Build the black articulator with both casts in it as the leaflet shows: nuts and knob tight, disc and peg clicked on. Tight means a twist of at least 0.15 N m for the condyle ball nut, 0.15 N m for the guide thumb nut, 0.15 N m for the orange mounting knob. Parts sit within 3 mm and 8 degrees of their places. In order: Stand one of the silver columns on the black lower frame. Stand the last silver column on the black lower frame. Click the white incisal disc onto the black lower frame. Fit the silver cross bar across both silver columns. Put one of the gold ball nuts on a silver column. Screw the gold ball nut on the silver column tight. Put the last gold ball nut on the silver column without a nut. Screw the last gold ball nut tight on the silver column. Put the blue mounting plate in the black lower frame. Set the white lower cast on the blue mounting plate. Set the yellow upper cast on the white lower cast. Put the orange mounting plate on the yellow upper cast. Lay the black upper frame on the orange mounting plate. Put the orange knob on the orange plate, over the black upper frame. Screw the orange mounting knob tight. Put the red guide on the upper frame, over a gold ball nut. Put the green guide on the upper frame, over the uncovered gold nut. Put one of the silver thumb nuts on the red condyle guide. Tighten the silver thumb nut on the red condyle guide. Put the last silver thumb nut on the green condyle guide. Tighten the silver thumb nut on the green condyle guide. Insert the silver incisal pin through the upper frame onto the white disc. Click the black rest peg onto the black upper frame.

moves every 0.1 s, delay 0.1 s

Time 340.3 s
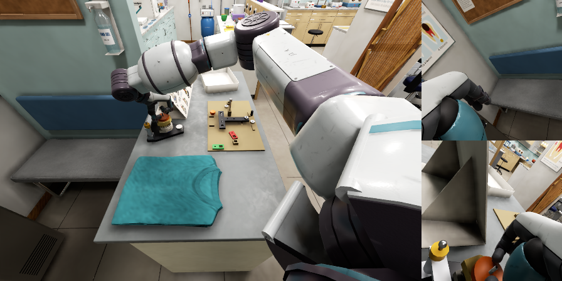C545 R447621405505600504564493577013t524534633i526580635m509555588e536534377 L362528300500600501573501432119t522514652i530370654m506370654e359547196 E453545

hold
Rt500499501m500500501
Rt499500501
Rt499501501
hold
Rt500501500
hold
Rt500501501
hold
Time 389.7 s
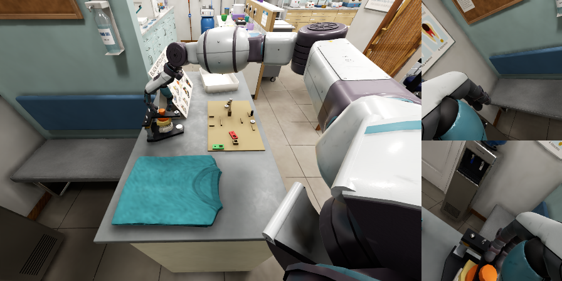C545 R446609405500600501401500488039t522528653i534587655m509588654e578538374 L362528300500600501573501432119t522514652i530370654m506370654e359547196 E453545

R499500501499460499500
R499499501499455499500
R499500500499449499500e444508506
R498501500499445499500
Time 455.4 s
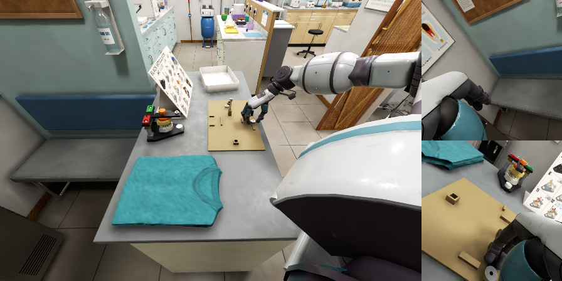C545 R561638421500600500400500495032t522532653i534584655m509584654e639538339 L362528300500600501573501432119t522514652i530370654m506370654e359546197 E453545

R500501500
hold
R500500500
Rt500503500i500496500m500497500
Rt500504500i500495500m500495500
Rt500504500i500494500m500495500
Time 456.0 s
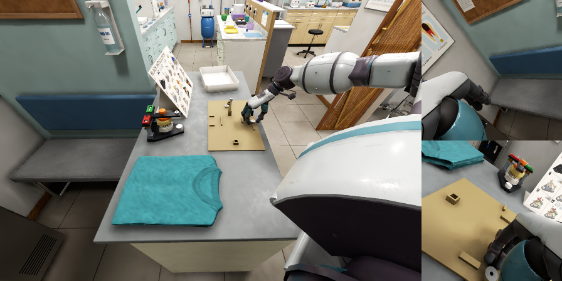C545 R561638421500600500400500495029t522533653i534583655m509583654e639538339 L362528300500600501573501432119t522514652i530370654m506370654e359546197 E453545

Rt500504500i500494500m500495500
Ri500494500m500495500
Rt500503500i500493499m500495500
Rt500499500i500493499m500495500
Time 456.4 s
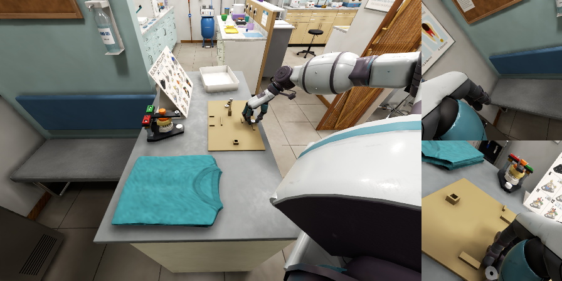C545 R561638421500600500400500495019t522537653i534576655m509576655e639538339 L362528300500600501573501432119t522514652i530370654m506370654e359546197 E453545

Rt500502499i499498499m500499499
Rt500508498i499498499m500499499
Rt501512497i499497499m500498498
Rt501509498
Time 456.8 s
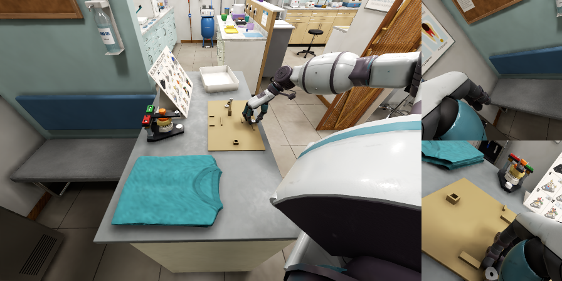C545 R561638421500600500400500495017t521537653i534574655m509575654e639538339 L362528300500600501573501432119t522514652i530370654m506370654e359546196 E453545

hold
R500500500
hold
hold
R496491499500499500500
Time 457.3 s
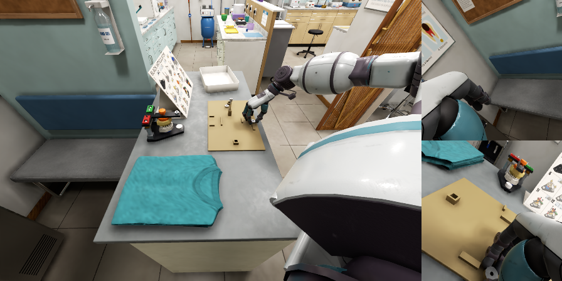C545 R561638421500600500400500495016t521538653i534574655m509575654e639538339 L362528300500600501573501432119t522514652i530370654m506370654e359546196 E453545

R489481498500497500500
R475476496500492500500
R462477493500486500500
R451480491500482500500t501509498i499495498m499496499
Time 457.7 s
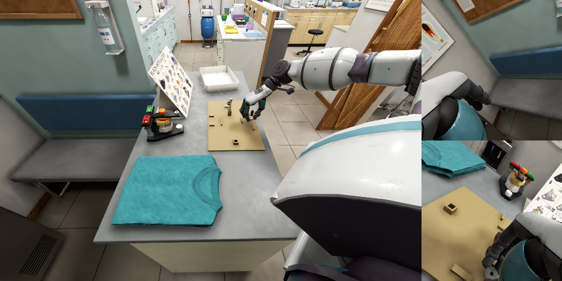C545 R554631420500600500401500487017t522538653i534574655m509575654e638538339 L362527300500600501573501432119t522514652i530370654m506370654e359546197 E453545

R446482491500480500500
R444483490500480500500t501508499
R444483490500480499500t501509498
R445484490499480499500t501507498i499496499m500497499
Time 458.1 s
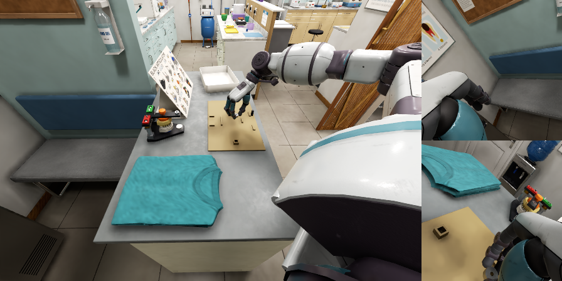C546 R533623415500600501408500460016t521538653i534574654m508575654e630542348 L362528300500600501573500432119t522514652i530370654m506370654e359546196 E453545

R444484490499480500500
R444485490499481500500t501509498i499495499e457509529
R443484490500481500500m500496498
R443483490500480500500
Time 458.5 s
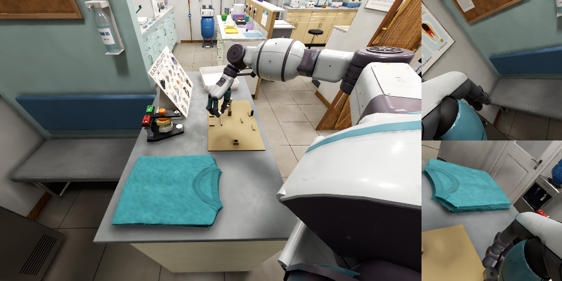C546 R510617411500600500423500437016t522538653i534574655m508575654e614548359 L362528300500600501573501432119t522514652i530370654m506370654e359546196 E453545

R445485489500480499500t501510497
R444485489500480499500t501511497i499494498
R444484490500481500500m500495498e443502522
R444484489500481500500
